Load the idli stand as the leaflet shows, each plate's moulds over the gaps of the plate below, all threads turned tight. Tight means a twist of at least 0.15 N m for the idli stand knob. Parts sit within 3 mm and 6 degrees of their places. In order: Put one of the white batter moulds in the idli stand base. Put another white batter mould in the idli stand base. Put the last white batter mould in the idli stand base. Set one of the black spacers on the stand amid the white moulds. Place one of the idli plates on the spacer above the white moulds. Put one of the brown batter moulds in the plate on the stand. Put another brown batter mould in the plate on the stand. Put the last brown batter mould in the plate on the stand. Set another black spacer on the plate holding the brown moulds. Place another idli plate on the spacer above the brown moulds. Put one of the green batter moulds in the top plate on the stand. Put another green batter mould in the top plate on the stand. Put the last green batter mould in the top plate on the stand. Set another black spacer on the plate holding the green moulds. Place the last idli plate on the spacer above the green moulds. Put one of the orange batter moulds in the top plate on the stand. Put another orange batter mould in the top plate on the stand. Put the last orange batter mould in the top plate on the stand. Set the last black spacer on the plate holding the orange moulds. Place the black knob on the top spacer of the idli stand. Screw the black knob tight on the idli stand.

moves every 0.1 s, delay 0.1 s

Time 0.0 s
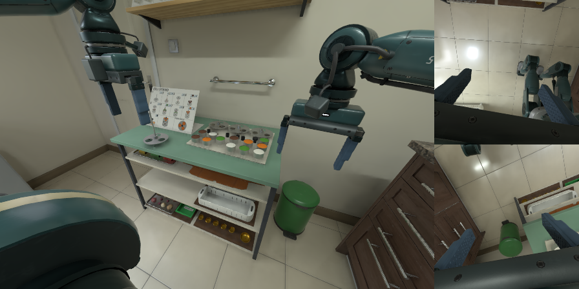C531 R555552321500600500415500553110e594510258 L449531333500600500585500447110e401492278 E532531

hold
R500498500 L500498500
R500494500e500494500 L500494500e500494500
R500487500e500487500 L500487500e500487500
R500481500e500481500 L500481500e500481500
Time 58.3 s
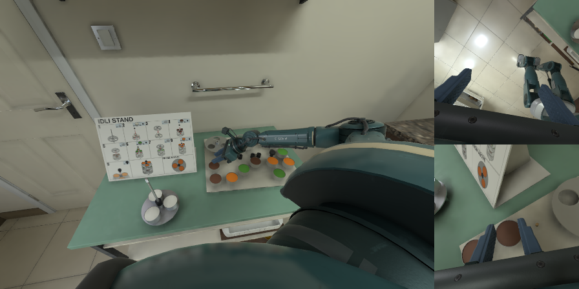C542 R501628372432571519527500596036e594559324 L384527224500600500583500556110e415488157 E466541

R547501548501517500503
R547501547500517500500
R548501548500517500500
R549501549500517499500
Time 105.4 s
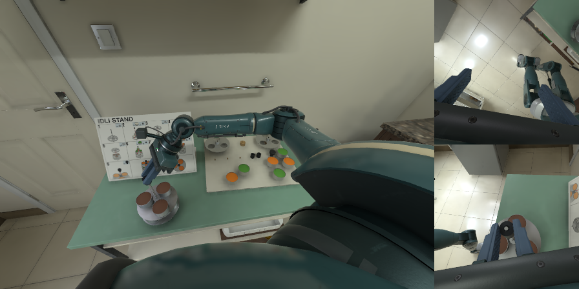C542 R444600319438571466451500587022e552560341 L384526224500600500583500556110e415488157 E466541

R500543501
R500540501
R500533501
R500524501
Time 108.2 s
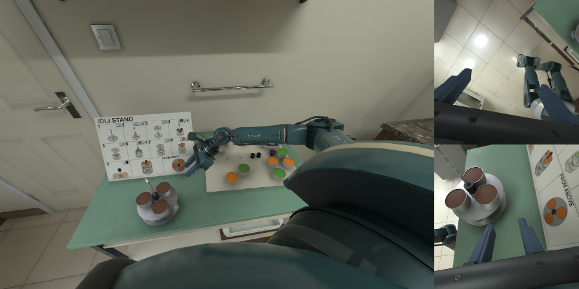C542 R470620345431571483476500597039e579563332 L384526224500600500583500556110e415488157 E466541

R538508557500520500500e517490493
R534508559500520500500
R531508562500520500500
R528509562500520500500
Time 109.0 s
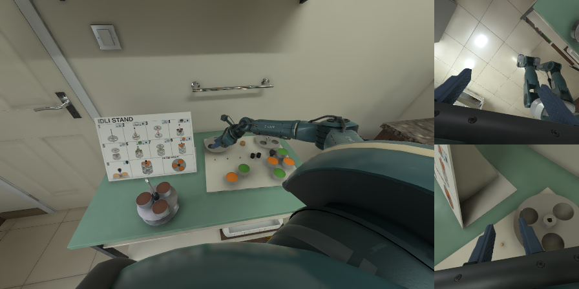C542 R498626394433571523533500595039e583562331 L384527224500600500583500556110e415488157 E466541

R513513533501511500500
R506512516501506500500
R502507506
hold
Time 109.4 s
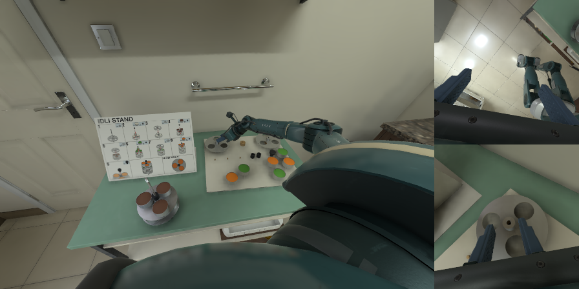C542 R505632412439571536551500586039e577566333 L384527224500600500583500556110e415488157 E466541

hold
R495501501
R492504504
R490511505
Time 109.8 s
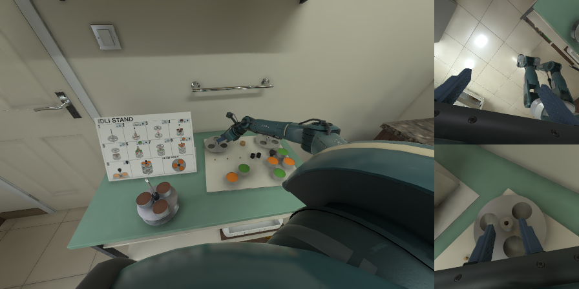C542 R505632412439571537551500586039e575567333 L384527224500600500583500556110e415488157 E466541

R491517504
R494518502
R498514501
hold
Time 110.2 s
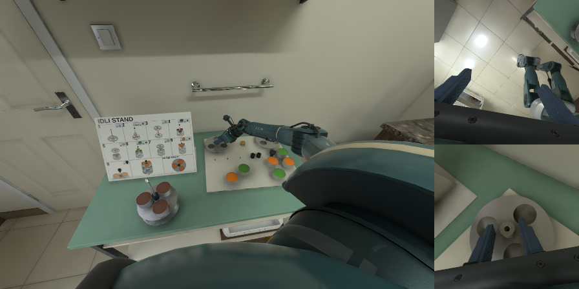C542 R501638414439571536551500586039e569571334 L384527224500600500583500556110e415488157 E466541

hold
R500500500
R500500500500500500461
hold
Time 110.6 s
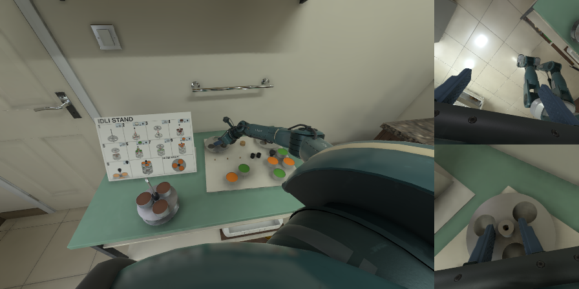C542 R502640414439571536551500586038e568572333 L384527224500600500583500556110e415488157 E466541

hold
hold
hold
hold
R500492500
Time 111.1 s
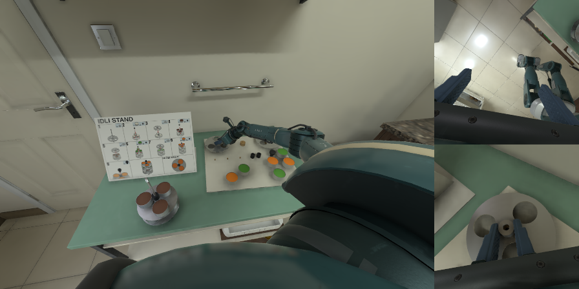C542 R501640414439571536551500586023e568572333 L384527224500600500583500556110e415488157 E466541

R500482499
R500468495500499500500
R500459487500498500500
R500459473500496500500
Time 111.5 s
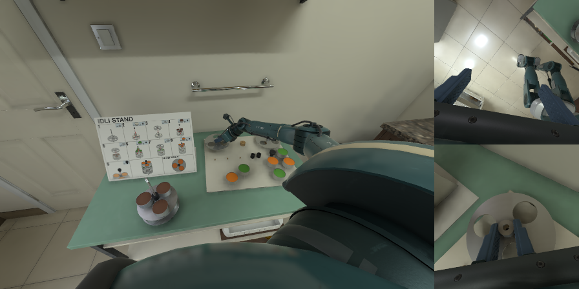C542 R502635414440571536551500586023e572568334 L384527224500600500583500556110e415488157 E466541

R500464460500495500500
R500466453500494500500
R499466452500494501500
R499466453499493501500
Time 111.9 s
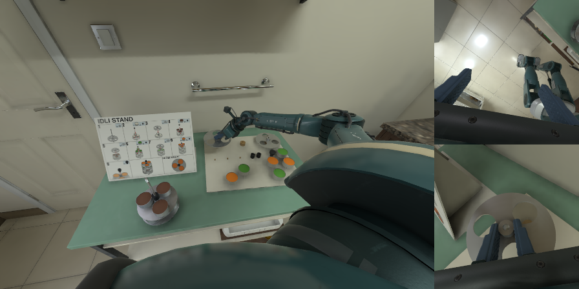C542 R501617399438571533546499589023e587557330 L384527224500600500583500556110e415488157 E466541

R499467453499493500500
R499467454500493500500
R499466453500493500500
R499467453500494500500
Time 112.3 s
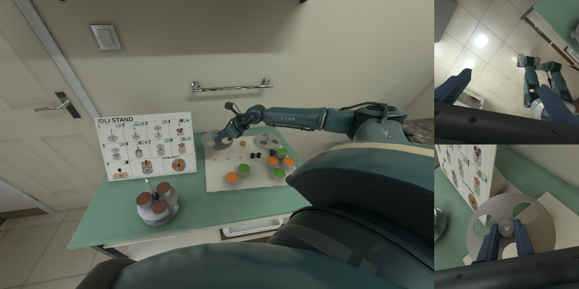C542 R501603379435571527537499593023e598548323 L384527224500600500583500556110e415488157 E466541

R498467453500494500500
R494470452500493500500
R488474451499492500500
R478482452499492500500
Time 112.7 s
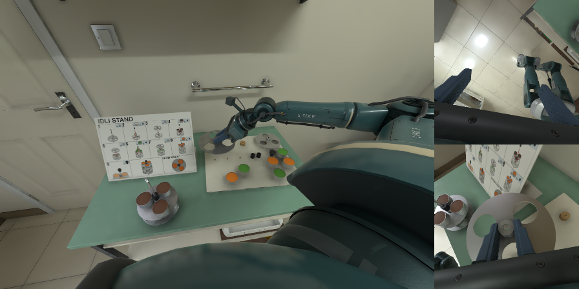C542 R500590360433571521529499596023e605543317 L384527224500600500583500556110e415488157 E466541

R469489454500492501500
R462498458500492501500
R459504462500492500500e469514528
R456507464500492500500e462515531
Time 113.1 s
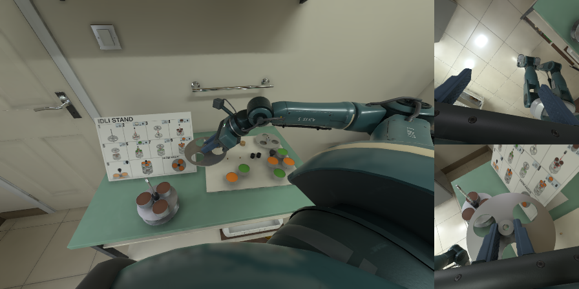C542 R489586341431571513519500598023e601545321 L384527224500600500583500556110e415488157 E466541

R455507464500492500500
R457508464500492500500
R457508464500492501500
R458508466500493501500
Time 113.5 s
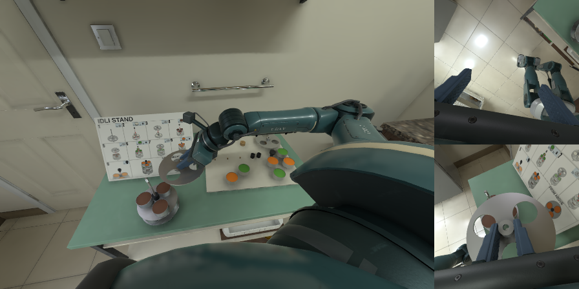C542 R473588328430571506509500600023e583552333 L384526224500600500583500556110e415488157 E466541

R460508468499494500500e450515515
R469506475500495500500
R480503484500496500500
R491501491
